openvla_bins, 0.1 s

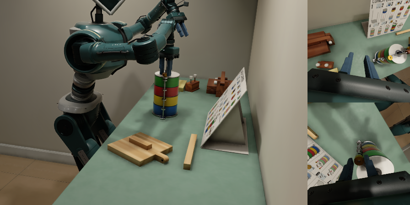R 53 -136 1529, -4 95 31, -77 -23 60, 30. L 162 -364 1790, 41 91 -11, -67 22 -71, 30. Base. Camera 590, 4 -95 -32

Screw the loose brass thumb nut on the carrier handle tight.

128 128 128 128 128 128 70 128 128 128 128 128 128 69 128 128 128
